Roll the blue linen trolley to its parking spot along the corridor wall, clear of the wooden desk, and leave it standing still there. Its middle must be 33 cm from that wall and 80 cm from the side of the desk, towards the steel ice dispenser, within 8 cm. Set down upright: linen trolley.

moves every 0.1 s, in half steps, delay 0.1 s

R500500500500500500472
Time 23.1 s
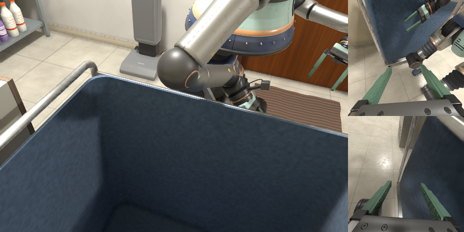C543 R577656389557566451448483416080e503581371 L635643451442562447424482562080e625603539

R506494508500494500500
R514484520500484500500
R519478526500478500500
R520478528500478500500
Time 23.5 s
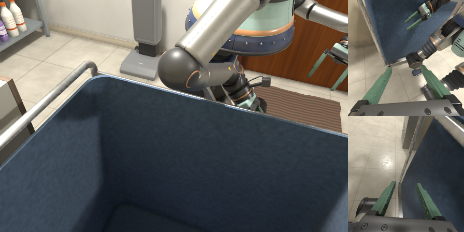C543 R579653392562566457457482412052e504580369 L635643451442562447424482562080e625603539

R516482523500484500500
R507492510500492500500
hold
hold
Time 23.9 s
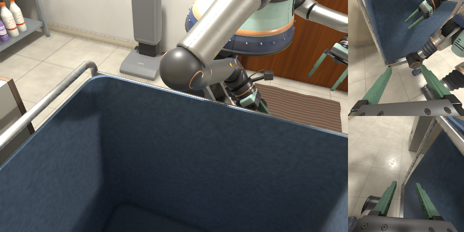C543 R581651395565566462464482408052e505579367 L635643451442562447424482562080e625603539

R500500500
R500496500 L500496500
R500486500e500486500 L500486500e500486500
R500474500e500472500 L500474500e500472500
R500462500e500462500 L500462500e500462500
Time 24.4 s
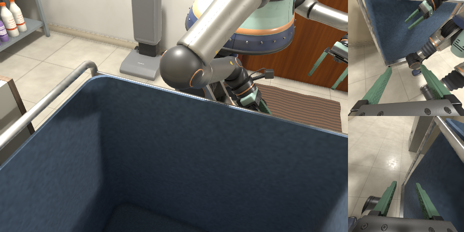C543 R581648395565566462464482409052e505576367 L635640451442562447424482562080e626600539

R500452500e499456498 L500452500e501458502
R500450500e498454496 L500448500e501458502
R500456500e499458498 L500454500e500458500
R500458500e500458500 L500460500e500458500
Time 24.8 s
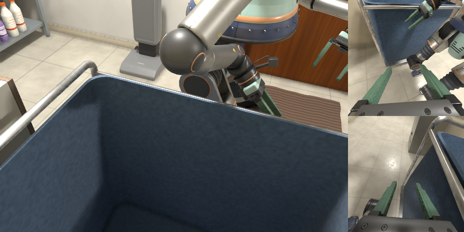C543 R581637395565566462464482408052e505566367 L635630451442562447424482562080e626591539

R500460500e500458500 L500462500e500458500
R500460500e500458500 L500460500e500458500
R500460500e500458500 L500460500e500458500
R500458500e500458500 L500458500e500458500
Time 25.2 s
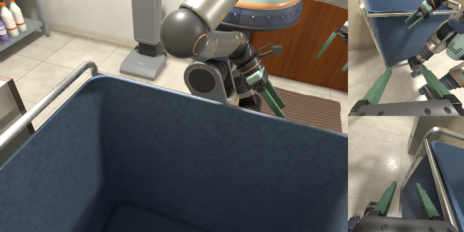C543 R581629395565566462464483409052e505557367 L635621451442562447424482562080e626582539

R500456500e500456500 L500456500e500458500
R500458500e500458500 L500458500e500458500
R500458500e500458500 L500460500e500458500
R500460500e500458500 L500460500e500458500
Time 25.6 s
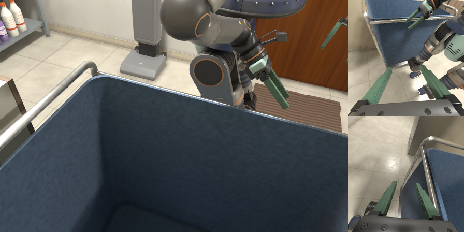C543 R581619395565566462464482409052e505548367 L635612451442562447424482562080e626573539

R500468500e499462503 L500468500e499460498
R500480500e500474504 L500480500e496470497
hold
hold
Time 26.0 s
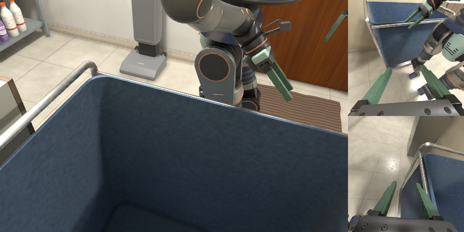C543 R581615395565566462464482409052e505542367 L635607451442562447424482562080e625567539

hold
hold
hold
R481490485496504497500
R458480469495512494500
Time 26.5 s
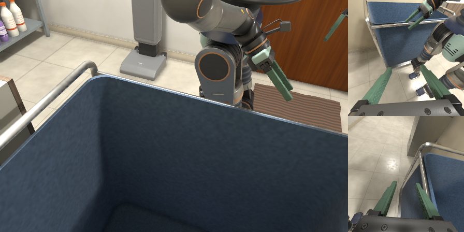C543 R581614395565566461463482409052e504541367 L635607451442562447424482562080e625567539

R437474458496518493500
R421472452496522493500
R412474452499526494500e508454467
R404476454503530496500e524462459
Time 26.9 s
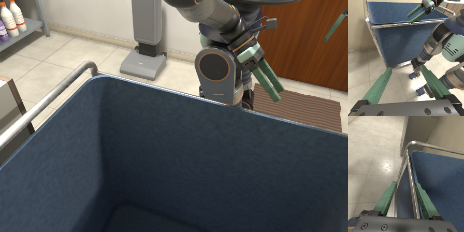C543 R566609385562561451450482415052e504531361 L635607451442562447424482562080e625567539

R403480452504532498500e530470461
R401484453504532503500e523472471
R397490450503534505500e519472475
R394496452504534507500e513476485
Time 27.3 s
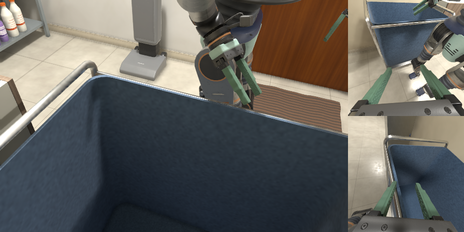C543 R545604375549563440432485428052e509524354 L635607451442562447424482562080e625567539

R396502455504534509500e514482487
R394502461503536512500e512484488
R392500466502536513500e509488491
R389498474502536513500e508494494
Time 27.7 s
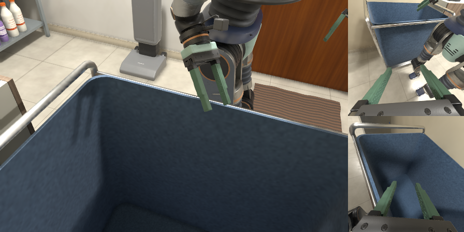C543 R522604366528567432417481447052e512520351 L635607451442562447424482562080e625567539

R392498484502536513500
R394498494503536514500
R395496509501534515500e492506506
R396496520500534513500e489514510
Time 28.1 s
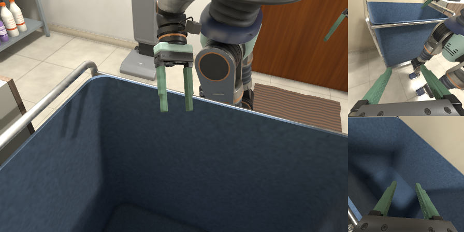C543 R498604363503570428408474470052e511520351 L635607451442562447424482562080e625567539

R398496532499534512500
R397496544500534513500
R399494554500534513500e477524525
R406494562501532511500
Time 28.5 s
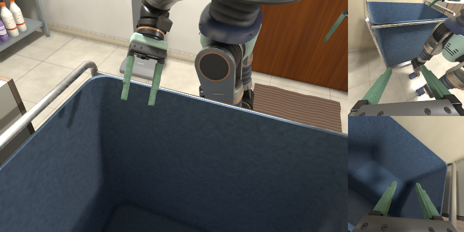C543 R476603370479568430407465494052e506524356 L635607451442562447424482562080e625567539

R415494571500530509500
R418494578500528509500e468528540
R422492583501526506500e472532543
R432492584500524504500
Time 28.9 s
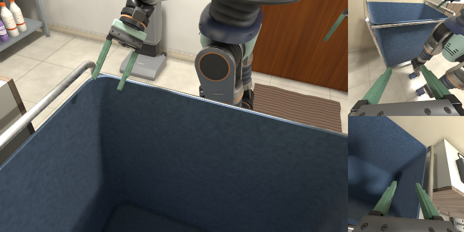C543 R457601386460566437410459514052e500530365 L635607451442562447424482562080e625567539

R442492586499520503500
R455492580496516502500
R467494565496514500500
R479498548497510499500
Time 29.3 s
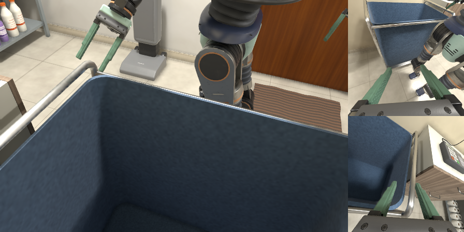C543 R445600404451565442413459527052e492534376 L635607451442562447424482562080e625567539

R488500526497504499500
hold
hold
hold
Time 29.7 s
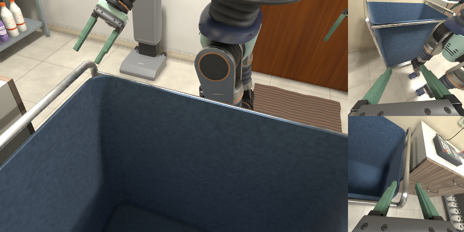C543 R443600408450564442414460530052e491535380 L635607451442562447424482562080e625567539

hold
R493512490
R485524478e513512489
R481532469e518520487
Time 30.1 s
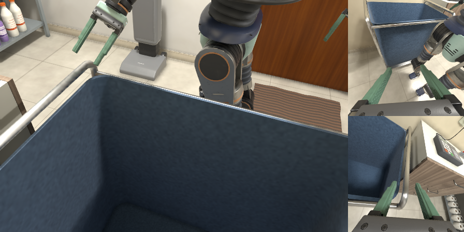C543 R442602406450564442414460530052e492536379 L635607451442562447424482562080e625567539

R478536469e513514491
R475536472e509510496
R476532478e503506501
R483526484e502506504
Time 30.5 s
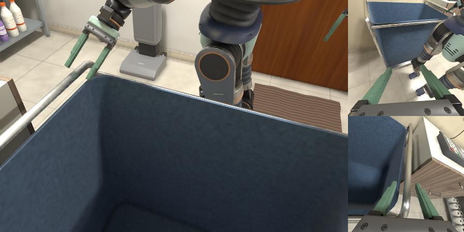C543 R437610400450564442414460530052e494539378 L635607451442562447424482562080e625567539

R488518488
R493510495
hold
R500500500
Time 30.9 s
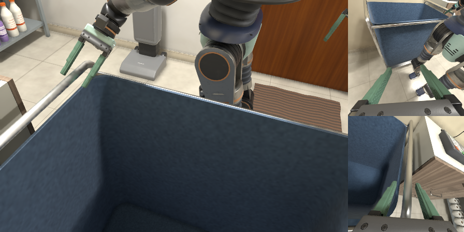C543 R435612398450564442414460530052e494539378 L635607451442562447424482562080e625567539

R500500500500498500460
R500500500500498500460
R500500500501500502460
R500500500501500502460
hold
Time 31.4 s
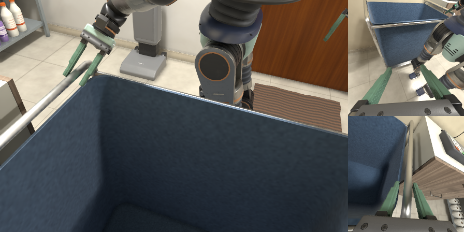C543 R435612399449564442414459530029e494539378 L635607451442562447424482562080e625567539

hold
hold
hold
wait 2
R520504490
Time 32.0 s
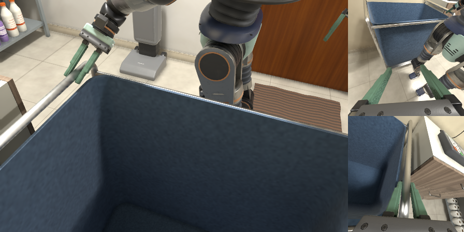C543 R434612399449564442414458530022e494539378 L635607451442562447424482562080e625567539

R534504483
R553504467498498496500
R568504453
R579504439
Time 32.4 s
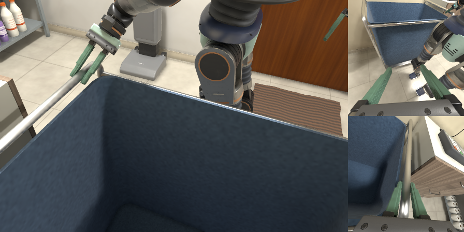C543 R441612397446564445416458533022e497538373 L635607451442562447424483562080e625567539

R586504435
R585504436
R579502443
R573502449
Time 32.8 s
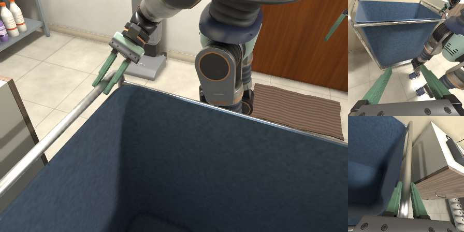C543 R459612386448564443415459532022e504535363 L635607451442562447424482562080e625567539

R571502450
R572502447
R576502445
R576502445
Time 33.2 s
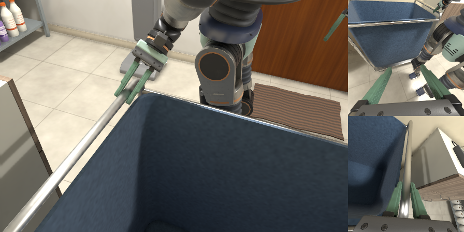C543 R474612377448564443415458531022e510531355 L635607451442562447424482562080e625567539

R575502448
R574502450
R574502450
R574502450
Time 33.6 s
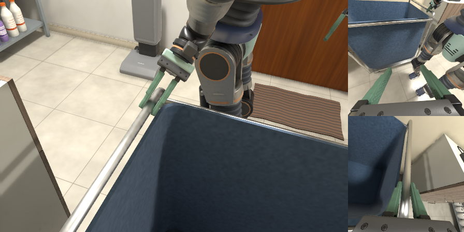C543 R490612368449564442414458530022e517526350 L635607451442562447424482562080e625567539

R575502452
R566502458
R556502464
R540502473
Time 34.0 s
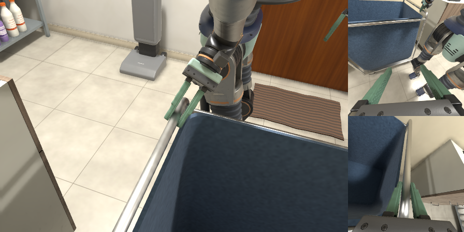C543 R504612359450564442414459529022e521522346 L635607451442562447424482562080e625567539

R527502482
R512502492
hold
hold
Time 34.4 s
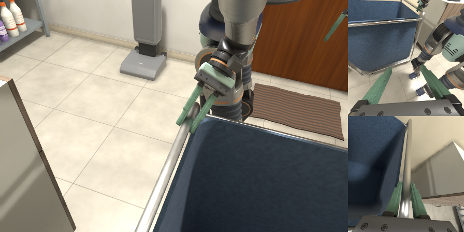C543 R508612357450564442413459529022e522521346 L635607451442562447424482562080e625567539

R498502501499502498530
hold
hold
hold
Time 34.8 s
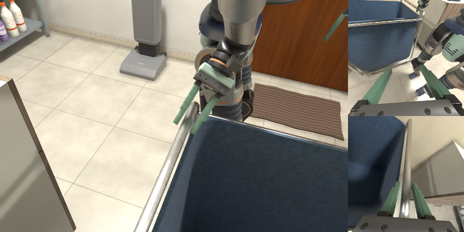C543 R508612357450565442413460529042e522521346 L635607451442562447424482562080e625567539

hold
hold
R502496499
R507482496499500503500
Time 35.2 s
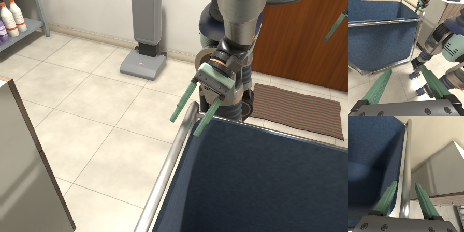C543 R508612357450565442413460530052e522521346 L635607451442562447424482562080e625567539

R513464494497500504504
R510444497495500504500
R498430501494500505510
R470434512495500504500
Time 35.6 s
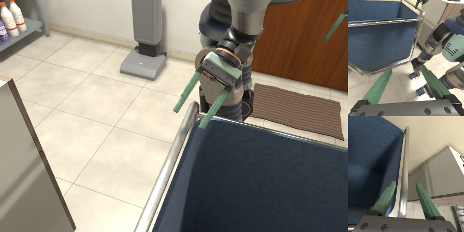C543 R510601357448561440415458531064e524515344 L635607451442562447424482562080e625567539

R443444524495500504510
R432450529
R434454530496500502506
R443462524
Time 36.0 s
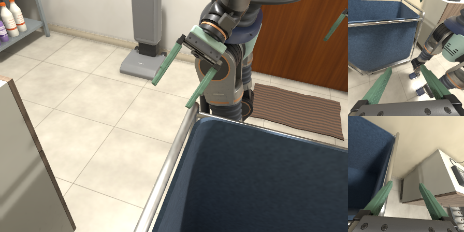C543 R497589362447559438415457532080e524510343 L635607451442562447424482562080e625567539

R453474518497500504500
R476486510
R493496504
hold
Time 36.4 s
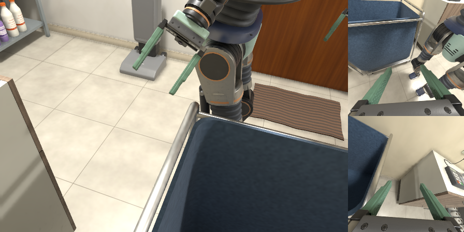C543 R490585365447557438416457532080e523511344 L635607451442562447424482562080e625567539

R500500500
hold
hold
hold
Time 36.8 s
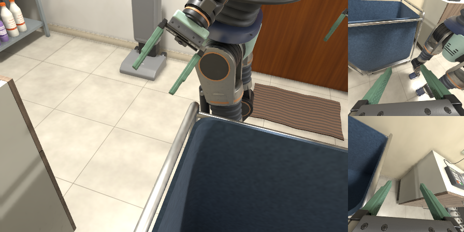C543 R490585365447557438416456532080e523511344 L635607451442562447424482562080e625567539

hold
hold
hold
hold
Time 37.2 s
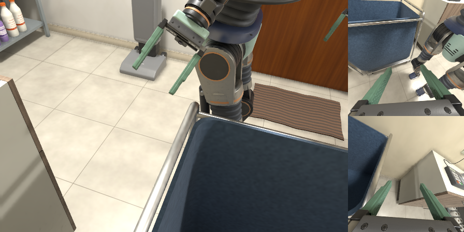C543 R490585365447557438416456532080e523511344 L635607451442562447424482562080e625567539

done
